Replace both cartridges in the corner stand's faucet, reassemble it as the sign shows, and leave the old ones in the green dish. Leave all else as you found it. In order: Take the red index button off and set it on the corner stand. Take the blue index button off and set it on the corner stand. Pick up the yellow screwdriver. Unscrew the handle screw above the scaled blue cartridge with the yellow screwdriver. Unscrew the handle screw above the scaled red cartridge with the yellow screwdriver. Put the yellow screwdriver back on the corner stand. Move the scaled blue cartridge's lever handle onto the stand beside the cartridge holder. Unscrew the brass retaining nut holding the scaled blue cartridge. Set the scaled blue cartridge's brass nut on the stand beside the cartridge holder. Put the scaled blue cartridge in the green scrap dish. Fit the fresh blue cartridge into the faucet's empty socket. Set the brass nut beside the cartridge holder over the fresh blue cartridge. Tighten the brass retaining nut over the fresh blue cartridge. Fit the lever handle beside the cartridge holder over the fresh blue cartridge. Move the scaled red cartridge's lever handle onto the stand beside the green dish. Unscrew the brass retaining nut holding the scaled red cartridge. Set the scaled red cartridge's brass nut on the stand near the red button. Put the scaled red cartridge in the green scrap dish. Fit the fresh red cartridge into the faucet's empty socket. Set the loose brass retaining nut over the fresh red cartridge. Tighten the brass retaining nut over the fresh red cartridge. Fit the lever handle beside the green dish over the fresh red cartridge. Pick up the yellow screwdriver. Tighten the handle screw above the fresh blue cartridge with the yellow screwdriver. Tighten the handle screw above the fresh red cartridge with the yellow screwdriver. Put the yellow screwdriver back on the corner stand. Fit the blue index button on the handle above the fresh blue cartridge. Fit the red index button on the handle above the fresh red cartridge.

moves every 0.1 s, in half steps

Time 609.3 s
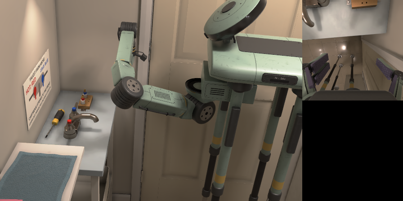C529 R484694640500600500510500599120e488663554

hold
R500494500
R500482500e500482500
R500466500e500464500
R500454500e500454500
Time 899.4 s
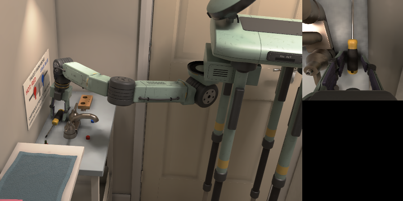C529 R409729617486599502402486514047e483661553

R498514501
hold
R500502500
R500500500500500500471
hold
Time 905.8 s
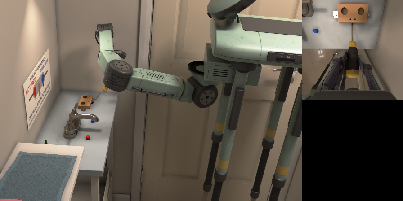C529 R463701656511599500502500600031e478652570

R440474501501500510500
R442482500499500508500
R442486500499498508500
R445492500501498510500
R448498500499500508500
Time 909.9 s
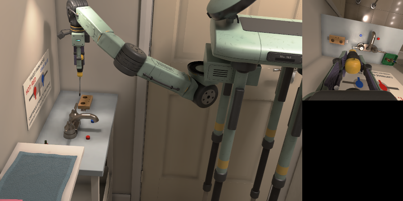C529 R431669627500600500524500403031e489633563

R491500468500392500500e507500484
R491500468500390500500e508498485
R491500468500392500500e505500485
R491498468500392500500e505502485
R491500468500392500500e511492488
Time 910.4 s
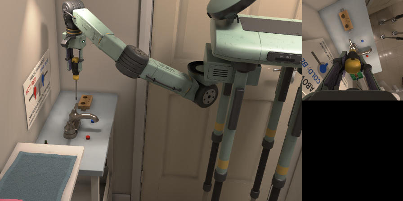C529 R429669618500600500596500471031e491633558

R491502471499392498500e508496488
R491506474500398500500e502504487
R494520481500432500500e503510485
R498532488500472500500
R499530496
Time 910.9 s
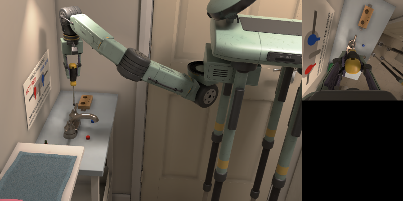C529 R428674613500600500594500533031e493634554

R499518498
R500510500
R500502500500500500500
hold
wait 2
R501502502
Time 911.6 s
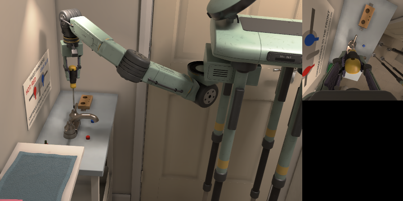C529 R427676613500600500594500533031e493635554

R501506502
R500510500
R502512499
R502510499
R500508500
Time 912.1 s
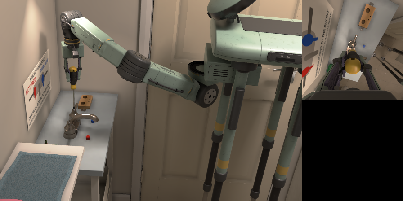C529 R428677613499600500594501533031e493636553

hold
hold
R500508500499548498500
R502508499499596498500
R500508497502614499500
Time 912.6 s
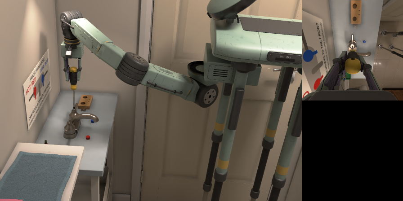C529 R428677613499600499599500488031e492638553

R502506496502612499500
R500506497500614500500
R500506497499616498500
R500506497499614498500
R500506497500614500500e487530498
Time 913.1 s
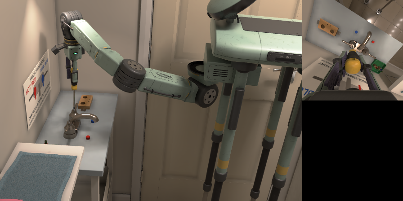C529 R428677612499600500536500407031e489644551

R499506496500614500500e495514497
R497506497499614498500e500500500
R496506498499614498500
R497506500499614498500e498502501
R497506500500614500500e503492500
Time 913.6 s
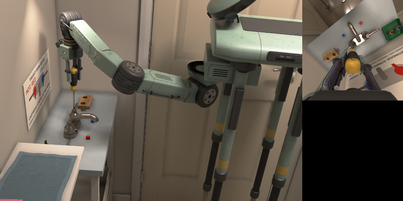C529 R428678612500600500434500425031e488646552

R497506500500614500500
R497506500499616498500e496508501
R496506501499616498500e498498501
R497506500500616500500
R497506500500612500500
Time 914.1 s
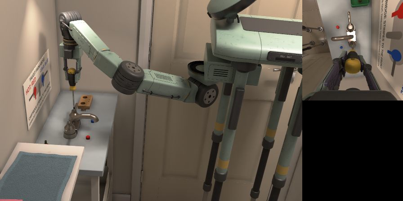C529 R427678612499600500403499523031e488646552

R497506503499614498500e500496503
R497506503499614498500
R500506503500616500500
R500506503500614500500e503494500
R500506503500618500500
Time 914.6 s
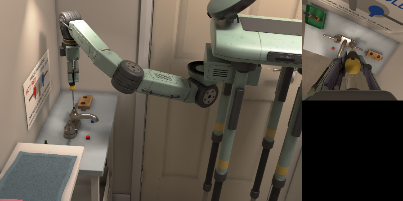C529 R427678612499600500475500597031e488646552

R500506503500614500500
R500506503499614498500
R501504502500608497500
R500498500502562499500
R500490500500508500500
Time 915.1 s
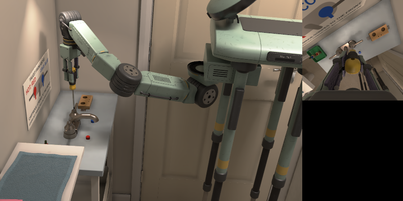C529 R427677613500600500552500586031e486649553

R500488500500450500500
R499492498500406500500
R497498497500392500500
R499500498500388500500e512474498
R499500498500386500500
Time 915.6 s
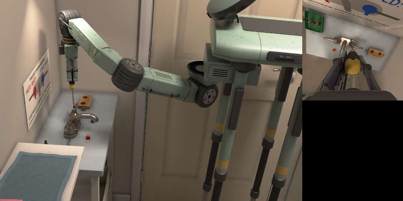C529 R427676613500600500465500594031e488644553

R500498497500388500500
R500500497501386502500
R502500496501386502500e507490496
R503500497500386500500
R502500499500386500500
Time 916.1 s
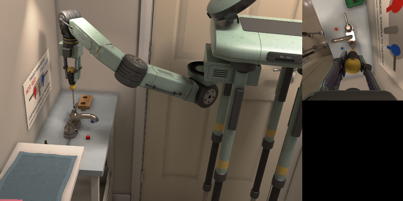C529 R427676612500600500401500514031e491640553

R502498499500386500500
R504498499500386500500
R504500499500386500500e503496497
R503500500500386500500
R500502500500388500500e497504497
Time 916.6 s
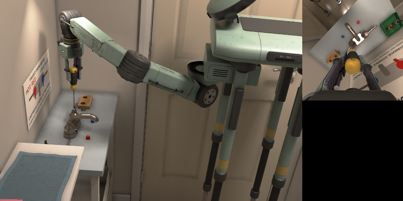C529 R428676612500600500442500418031e493635553

R501500502500386500500
R503500503500388500500e499504498
R501498502500386500500e500504500
R501500502500386500500e500502500
R501500502500386500500e498500501
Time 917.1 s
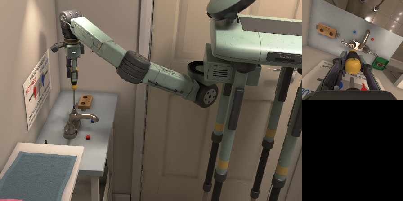C529 R428676612500600500545500410031e493636553

R501500504500388500500
R500502503500396500500e503494503
R500506503500436500500
R500512500500478500500
R500510500500496500500
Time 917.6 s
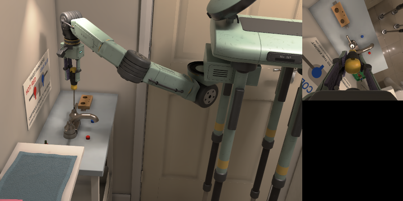C529 R428678613500600500588500452031e493635553

hold
hold
R499506498499548498500
R500506497500598500500
R499506496500614500500
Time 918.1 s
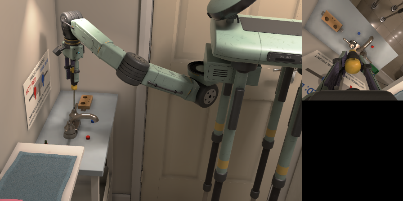C529 R428678612499600500558500418031e492638552

R499506496502614499500
R497506497499618498500
R497506497500616500500
R497506497500620500500
R497506497500616500500
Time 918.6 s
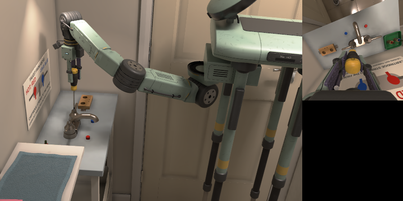C529 R428678612500600500454500411031e489644551

R496506498500618500500
R497506500500616500500e497504500
R496506501500616500500
R496506501500620500500
R496506501500618500500e500496503
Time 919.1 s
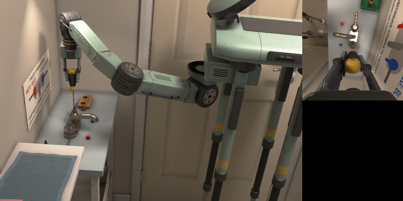C529 R427678612500600500400500500031e487647552

R497506503500616500500
R497506503500618500500
R497506503500618500500e501494502
R498506501502616499500
R500506503500616500500
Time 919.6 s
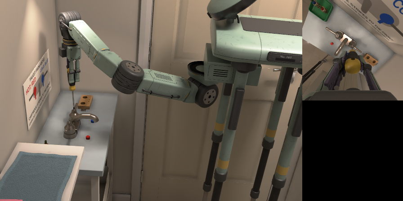C529 R427678612500600500453500588031e488646552

R500506503500620500500e500498500
R500506503500618500500
R501506502500616500500e497506500
R501504502500608500500
R500498500502562499500
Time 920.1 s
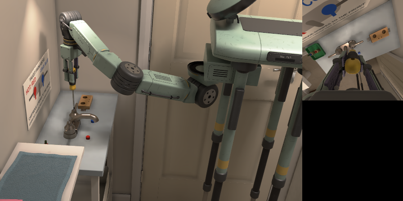C529 R427678613500600500550500587031e487647552

R498490501500508500500
R498488501500450500500
R500492500500408500500
R497498497500392500500
R499500496500386500500
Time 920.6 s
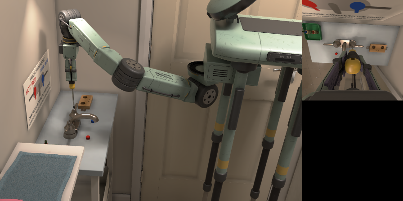C529 R427676613500600500486500599031e488644553

R500500497500386500500
R500500497500386500500
R500500497500386500500e507486496
R500498497501388502500
R503500497500388500500
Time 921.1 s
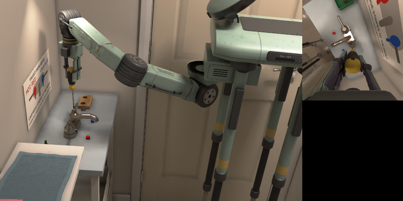C529 R427676612500600500406500534031e491639553

R503500497500386500500
R502500499500386500500e508486501
R502500499500386500500e503498497
R503500500500386500500
R503500500500388500500e500502497
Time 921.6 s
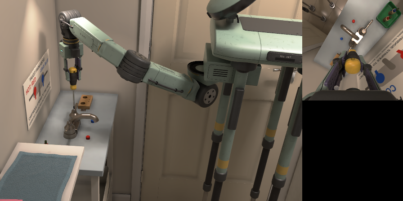C529 R427676612500600500425500434031e493635553

R503498500500388500500
R503500500500384500500e499506498
R503498503498386501500
R503500503500386500500e501496502
R501500502500384500500e497502500
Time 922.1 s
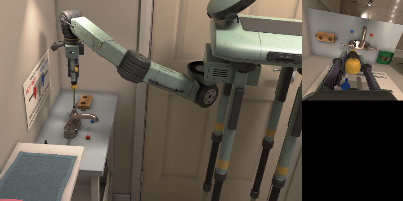C529 R428676612500600500524500403031e493635553

R501502502500388500500e496508498
R500500503500388500500
R498500504500394500500e497504503
R500506503500436500500
R500514500500478500500
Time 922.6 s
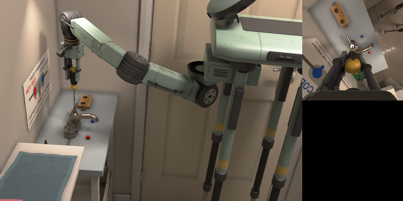C529 R428678613500600500588500452031e492637553

R500510500
hold
hold
R500506497502550499500
R500506497500598500500
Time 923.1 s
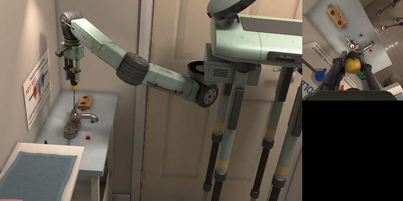C529 R428678613499600500573500432031e492637552

R499506496500616500500
R499506496499614498500
R497506497499618498500e486534496
R497506497500618500500
R497506497502620499500
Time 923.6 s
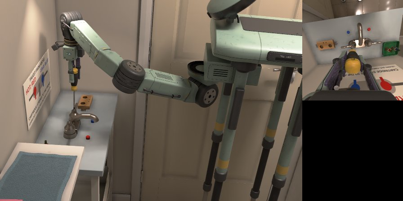C529 R428678612500600500474500404031e489645551

R497506497500616500500e497508500
R497506500500616500500e500500500
R496506498499618498500
R496506501499616498500e497504503
R496506501500618500500e501494502
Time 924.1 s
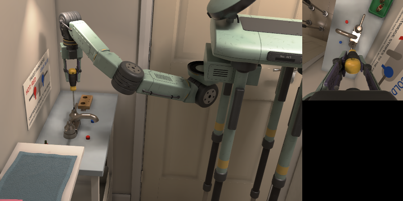C529 R427678612500600500402500478031e488646552

R496506501500618500500
R497506503500616500500
R497506503500618500500e501496502
R498506501500616500500
R498506501500618500500
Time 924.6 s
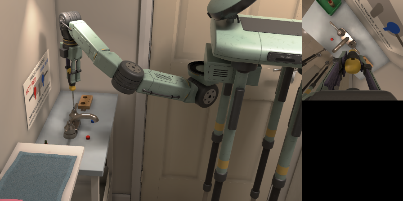C529 R427678612499600500435500576031e488646552

R498506504500618500500e500498500
R500506503499616498500
R500506503500616500500
R501506502502618499500
R501504502502608499500
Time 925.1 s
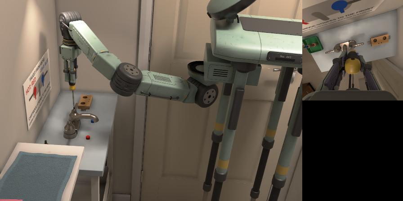C529 R427678613500600500537500593031e487648553

R501496502500562500500
R500490500500508500500
R500488500500454500500
R499494498500416500500e507478502
R497498500500398500500
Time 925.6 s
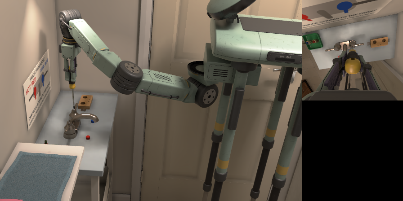C529 R427676613500600500510500599031e487647553

R499500498500396500500
R500500497500398500500
R500500497500398500500
R499500496501396502500
R500500497501394502500
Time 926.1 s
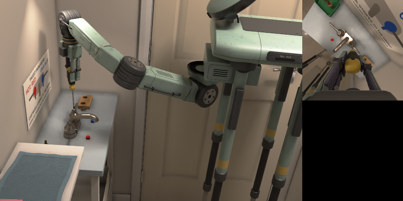C529 R427677612500600500423500564031e489642553

R500500497500396500500e507488499
R502498499500394500500
R502500499500396500500
R504500499500396500500
R504500499500396500500
